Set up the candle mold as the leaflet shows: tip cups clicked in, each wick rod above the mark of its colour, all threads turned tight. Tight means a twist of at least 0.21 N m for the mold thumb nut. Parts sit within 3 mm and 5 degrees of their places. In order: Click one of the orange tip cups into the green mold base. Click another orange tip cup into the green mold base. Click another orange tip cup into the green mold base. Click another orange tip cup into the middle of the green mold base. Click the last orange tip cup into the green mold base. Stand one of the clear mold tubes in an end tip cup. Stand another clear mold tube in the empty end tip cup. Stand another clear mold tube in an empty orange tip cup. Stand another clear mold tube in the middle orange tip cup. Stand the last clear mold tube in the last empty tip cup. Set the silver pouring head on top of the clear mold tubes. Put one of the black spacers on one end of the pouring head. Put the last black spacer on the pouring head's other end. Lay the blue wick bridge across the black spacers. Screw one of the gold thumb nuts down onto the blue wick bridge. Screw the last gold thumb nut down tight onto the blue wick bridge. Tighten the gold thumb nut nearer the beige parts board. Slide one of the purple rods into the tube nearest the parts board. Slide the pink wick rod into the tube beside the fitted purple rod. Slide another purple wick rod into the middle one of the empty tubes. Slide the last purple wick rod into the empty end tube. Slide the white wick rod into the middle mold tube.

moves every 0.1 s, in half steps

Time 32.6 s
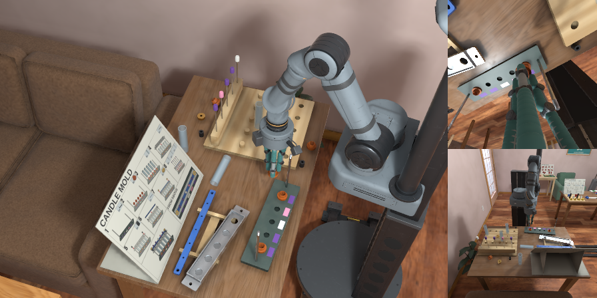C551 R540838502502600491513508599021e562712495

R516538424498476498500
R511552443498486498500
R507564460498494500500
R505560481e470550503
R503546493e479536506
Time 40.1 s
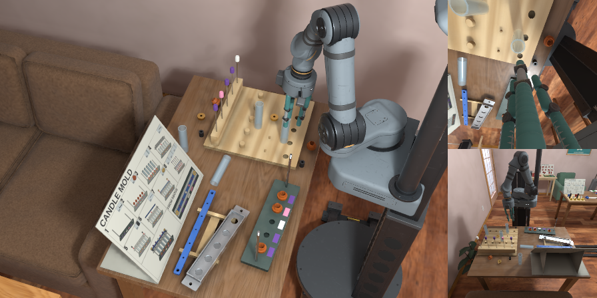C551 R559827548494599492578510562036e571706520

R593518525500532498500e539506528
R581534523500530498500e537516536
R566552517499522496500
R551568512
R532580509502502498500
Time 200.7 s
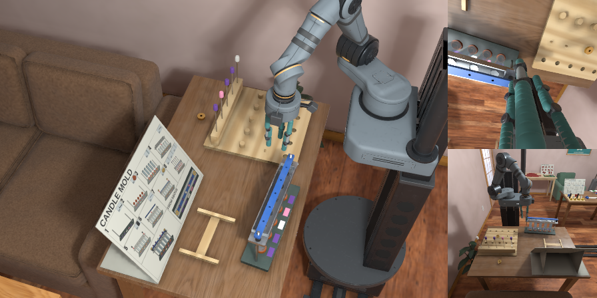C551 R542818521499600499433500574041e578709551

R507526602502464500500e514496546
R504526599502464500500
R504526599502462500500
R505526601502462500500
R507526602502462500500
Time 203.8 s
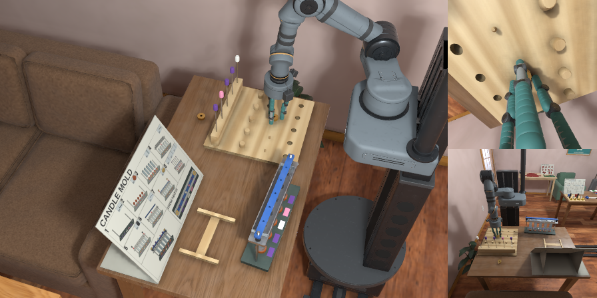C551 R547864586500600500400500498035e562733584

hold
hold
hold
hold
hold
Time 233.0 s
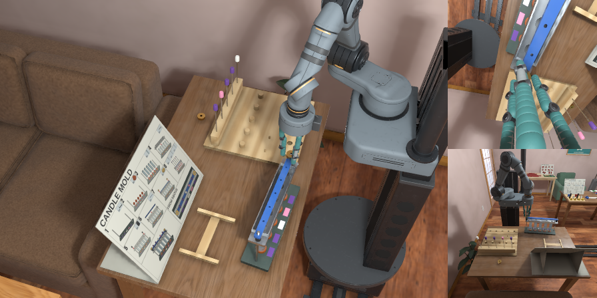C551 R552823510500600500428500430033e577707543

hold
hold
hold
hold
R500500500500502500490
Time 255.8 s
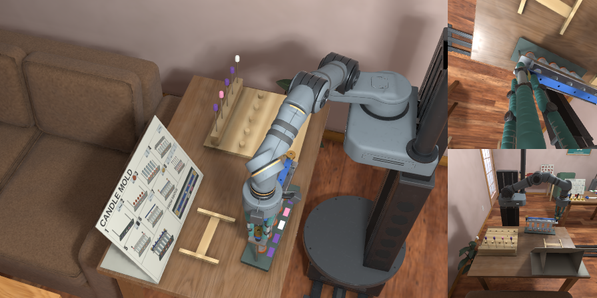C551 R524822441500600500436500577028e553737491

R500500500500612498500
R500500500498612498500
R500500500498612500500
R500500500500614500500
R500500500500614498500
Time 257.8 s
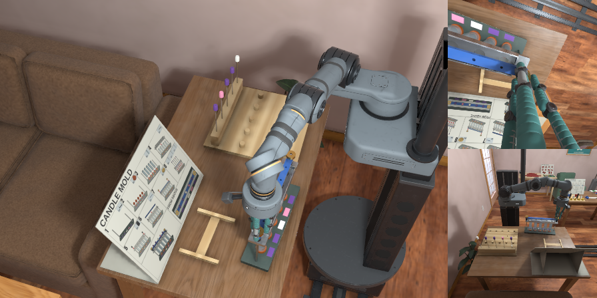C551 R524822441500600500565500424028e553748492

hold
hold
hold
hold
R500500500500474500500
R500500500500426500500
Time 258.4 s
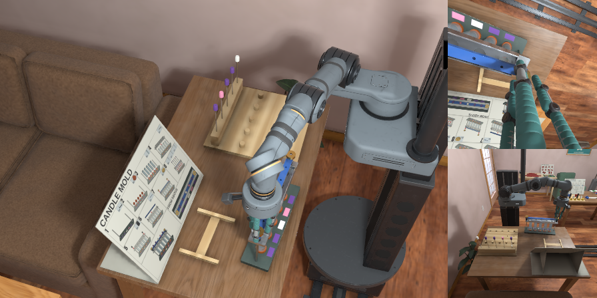C551 R524822441500600500567500426037e553748492

R500500500500396500500
R500500500500390500500
R502500500500388500500
R500500500500386502500
R498500500500386502500e502492502
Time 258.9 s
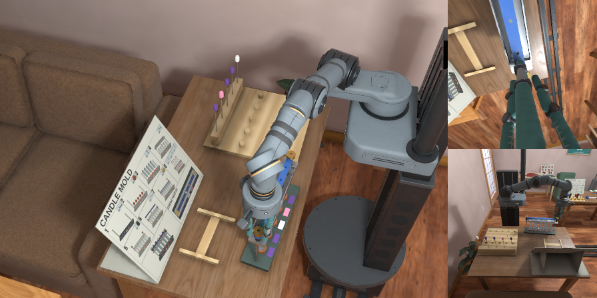C551 R524822441500600500596500527037e553743492

R500500500500388500500
R500500500500388500500
R500500500500386500500
R500500500500386500500
R500498500500386500500
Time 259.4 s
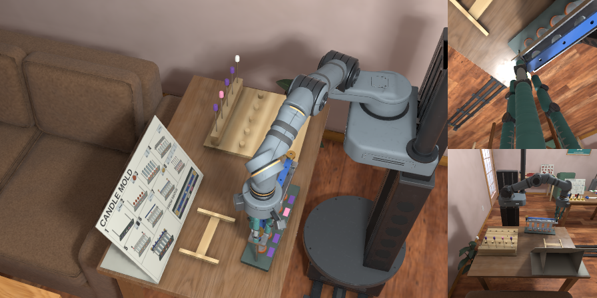C551 R524822441500600500520500598037e553740492

R500500500500388502500
R500500500500388502500e502496500
R500500500500386500500
R500500500500388500500
R500500500500388500500
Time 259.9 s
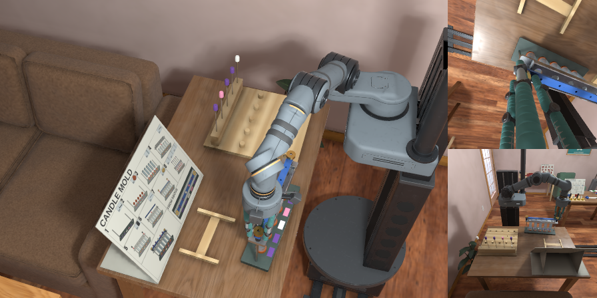C551 R524822441500600500423500563037e553737491

R500500500502388502500
R500500498500386502500
R500500500500388500500
R500500502500388500500e498500500
R500500500500386502500
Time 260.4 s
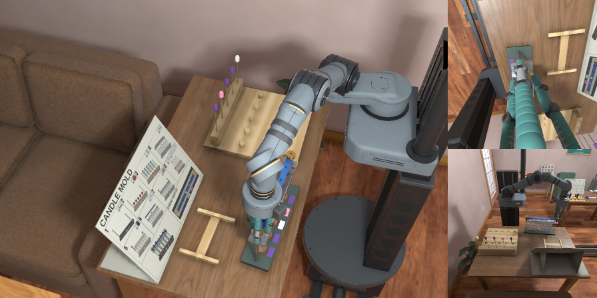C551 R524822441500600500408500461037e553735491

R500500500500386502500
R500500498502386502500
R498500500502414502483
R500500500500460500500
hold
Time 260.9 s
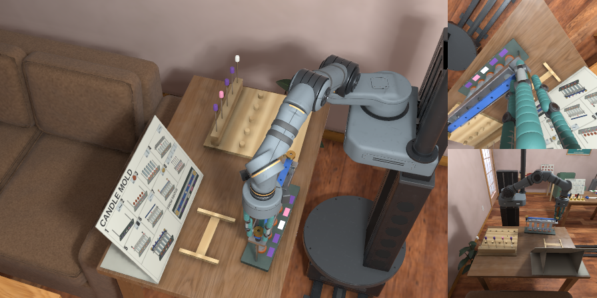C551 R524822441500600500467500406034e554734490

hold
hold
hold
hold
hold
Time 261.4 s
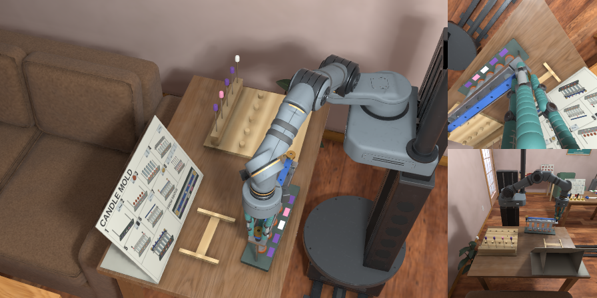C551 R524822441500600500467500406028e554734490

R500500500500526500500
R500500500500572500500
R500500500500602500500e500508502
R500500500500612498490
R500500500500614498500
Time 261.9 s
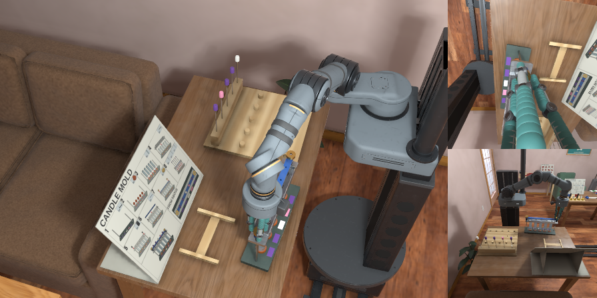C551 R524822441500600500414500448028e554735491

R500500500500612498500
R500500500498614498500e496510503
R500500500500614498500
R500500500498612498500
R500500500498614500500
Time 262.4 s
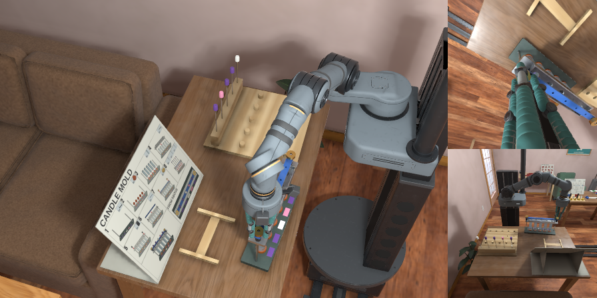C551 R524822441500600500414500551028e553737491

R500500500500614500500e500512502
R500500500500614498500
R500500500498614498500
R500500500498612500500
R500500500500614500500
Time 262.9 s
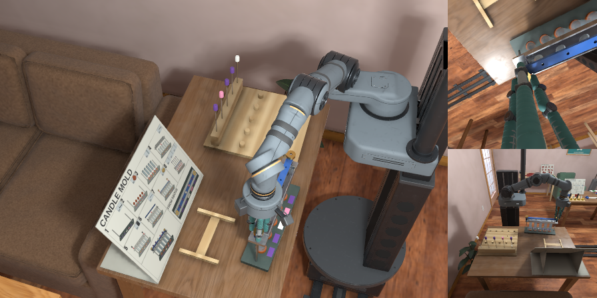C551 R524822441500600500517500598028e553739492

R500500500500612498500e499516504
R500500500498612498500
R500500500498614498500
R500500500500614500500
R500500500500614500500
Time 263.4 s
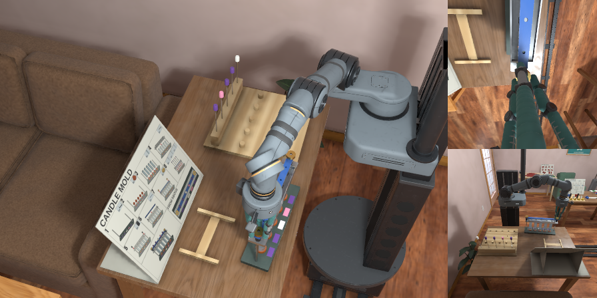C551 R524822441500600500595500530028e553743492

R500500500500612498500
R500500500500612498500e498520502
R500500500500614498500
R500500500500614500500
R500500500500588500500
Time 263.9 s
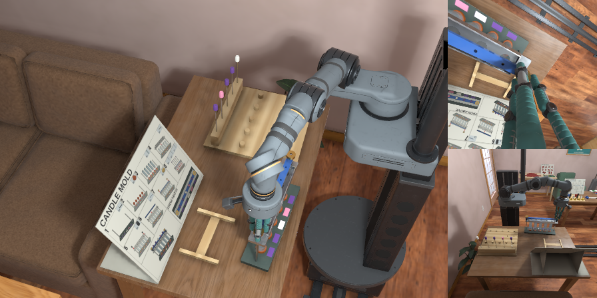C551 R524822441500600500573500431028e553747492

R500500500500542500500
hold
hold
R500500500500500500510
R500500500500500500509
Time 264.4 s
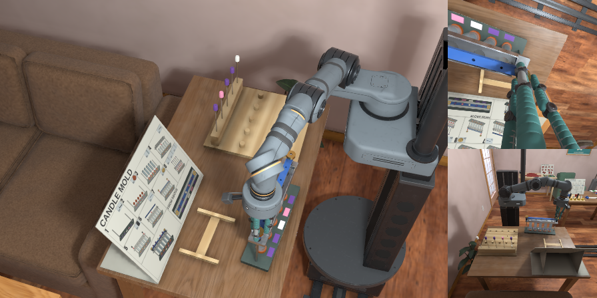C551 R524822441500600500565500424030e553747492

hold
hold
R500500500500492500500
R500500500500452500500
R500500500500410500500
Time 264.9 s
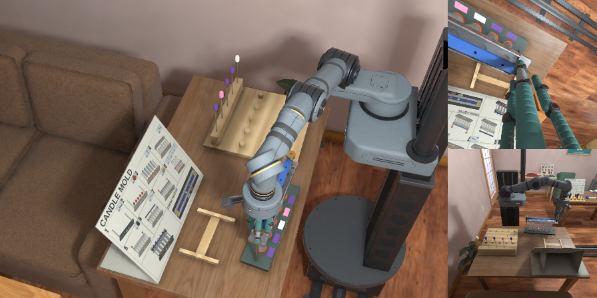C551 R524822441500600500582500443037e553747492

R500500500500392500500
R502500500500390500500e500492498
R500498500500390500500
R500500500500388502500
R500500500498388502500
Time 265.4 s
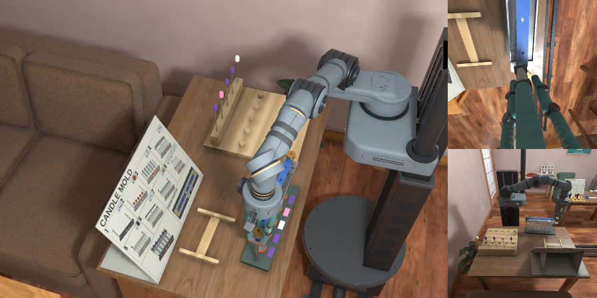C551 R524823441500600500589500545037e553743492

R500500500500390500500
R498500500500390500500
R500500498500388500500
R502498500500390500500
R500500500500388502500e502496502
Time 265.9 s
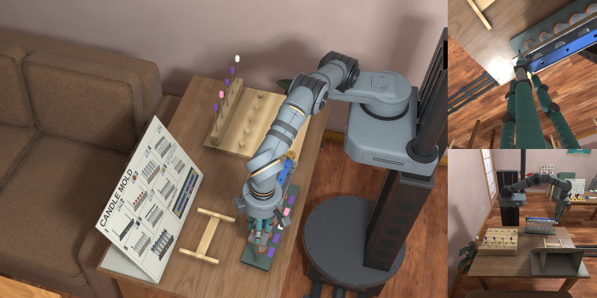C551 R524822441500600500504500600037e553739492

R500500500500388502500
R500500500500390500500
R500500500500390500500
R500500500500390502500
R500500500500390502500
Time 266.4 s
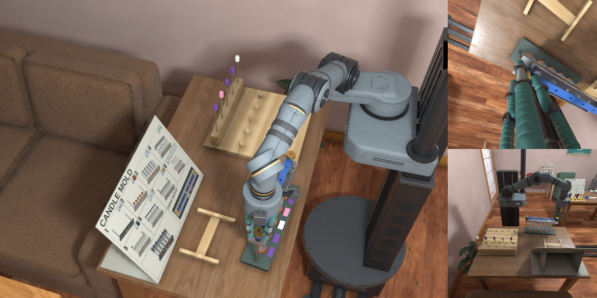C551 R524822441500600499420500560037e554737491

R500500500502388502500
R500500500502388500500e500498498
R500500500500388500500
R500500500500390502500
R500500500500398502484
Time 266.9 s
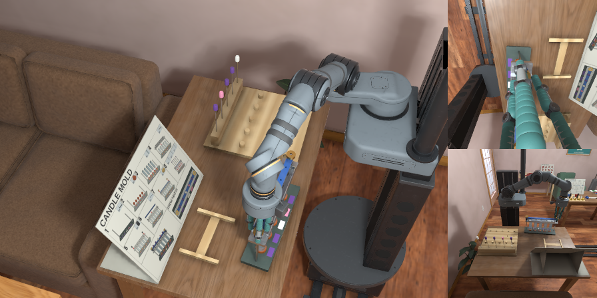C551 R524822441500600499414500450037e554735491

R500500500502436500500
R498500500502478500500
hold
hold
hold
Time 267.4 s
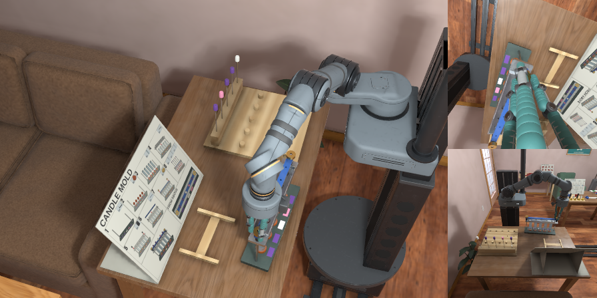C551 R524822441500600500425500434028e553735490

R500500500500508500500
R500500500500548500490
R500500500500590500500e501510504
R500500500500608500500
R500500500500612500500
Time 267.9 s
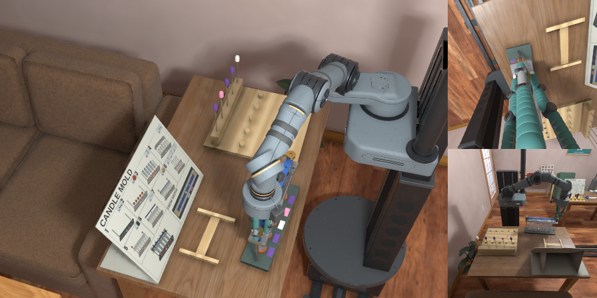C551 R524822441500600500400500496028e553736491

R500500500498612500500
R500500500498610500500
R500500500500610498500
R500500500498612498500e496512503
R500500500498610500500
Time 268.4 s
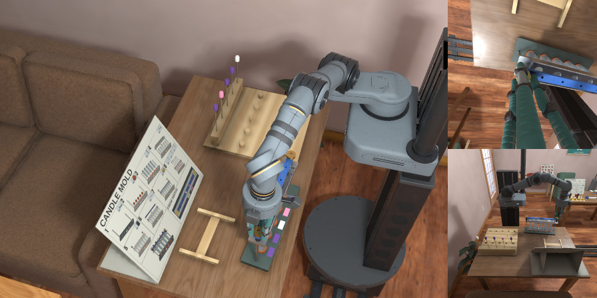C551 R524822441500600501449500586028e553738491

R500500500498610500500
R500500500498612498500
R500500500498612498500
R500500500500610500500e500516502
R500500500500612498500
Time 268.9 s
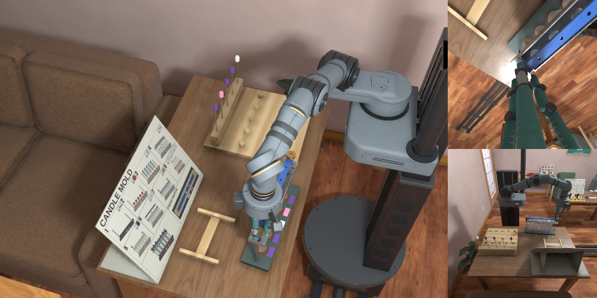C551 R524823441500600500551500586028e553741492

R500500500498610498500
R500500500500610500500
R500500500500610500500
R500500500500612498500
R500500500500612498500e498516502
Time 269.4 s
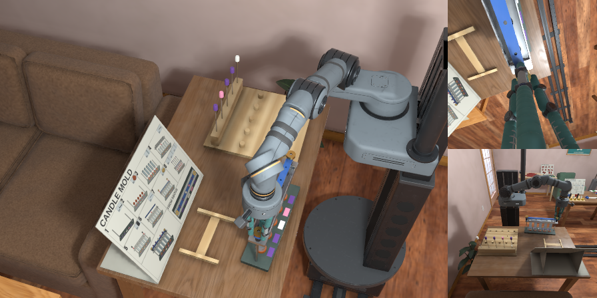C551 R524823441500600500600500497028e553743492

R500500500500610500500
R500500500500610500500
R500500500498604500500
R500500500498564500500
hold
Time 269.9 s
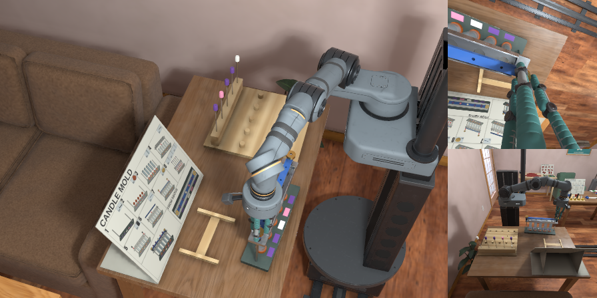C551 R524823441500600500566500425028e553747492

hold
R500500500500500500500
hold
hold
R500500500500500500510
R500500500500500500509
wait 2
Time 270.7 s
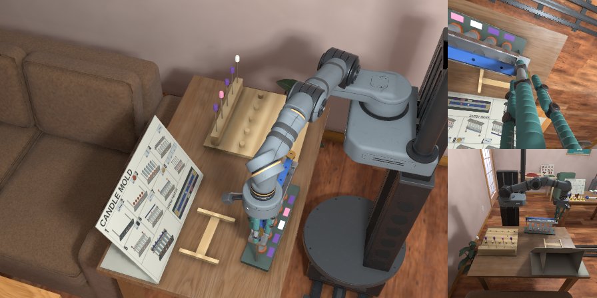C551 R524823441500600500566500425037e553747492

R500500500500492500500
R500500500500452500500e500500502
R500500500500410500500
R500500500500394500500
R500500500500390500500
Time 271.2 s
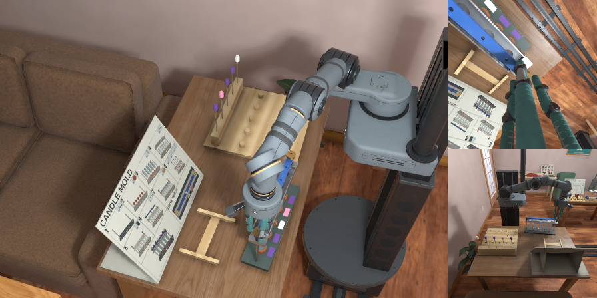C551 R524823441500600500596500472037e553745492

R500500500500388502500
R500500500500388502500
R502500500500388500500
R500500498500390500500e500492500
R498500500500390502500
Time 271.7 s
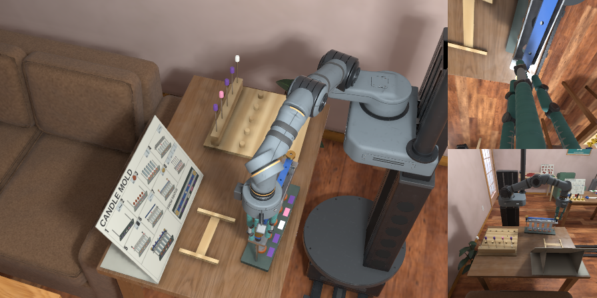C551 R524823441500600500570500571037e553741492

R500500500500388502500
R500498500500390500500
R500500500500388500500
R500500500500388502500e499496496
R500500500500390502500
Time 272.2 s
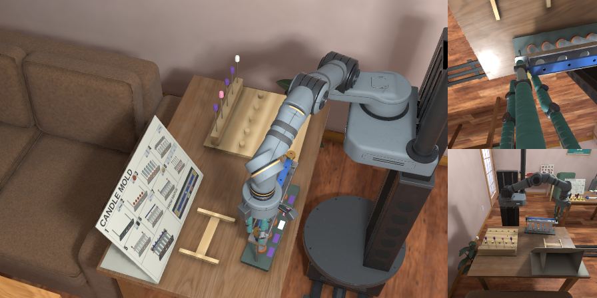C551 R524823441500600500471500596037e553739492

R500500500500388500500
R500500500502388500500
R500500500502390502500
R500500500500390502500
R500500500500390500500
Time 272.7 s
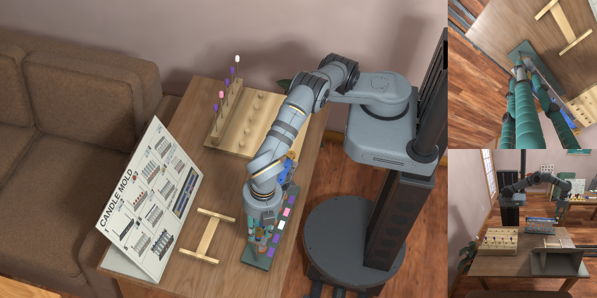C551 R524823441500600500402500520037e554736491

R500500500500388500500e497500496
R500500500500390502500
R500500500500398502484
R502500500502436500500
R500500500502478500500
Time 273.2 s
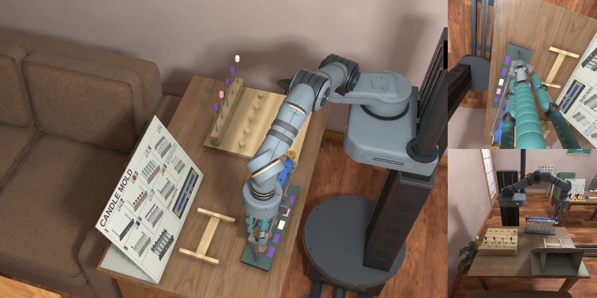C551 R525823441500600500424500435033e553735490

hold
hold
hold
hold
R500500500500500500490
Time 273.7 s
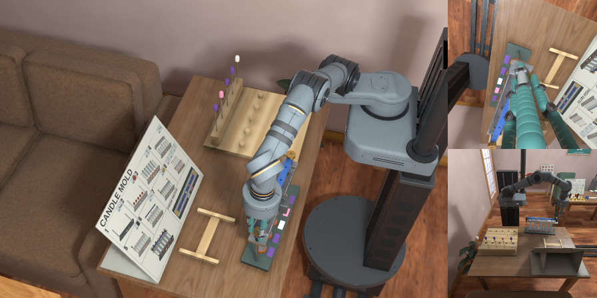C551 R524823441500600500425500434028e553735490

hold
hold
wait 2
R500500500500548500500
R500500500500596500500
R500500500498610500500e501508506
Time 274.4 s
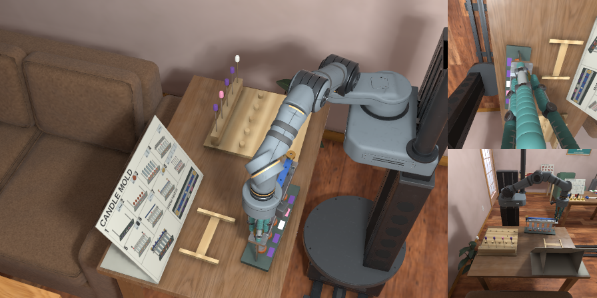C551 R524823441500600500407500464028e553735490

R500500500498610500500
R500500500498610498500
R500500500498612498500
R500500500500610498500e499514506
R500500500500610498500
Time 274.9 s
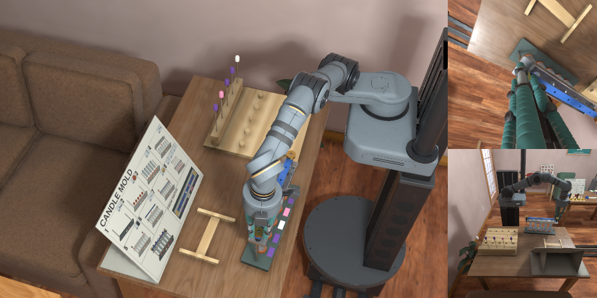C551 R524823441500600500424500565028e553738491

R500500500498612500500
R500500500498612500500
R500500500498610498500
R500500500498610498500
R500500500500612498500
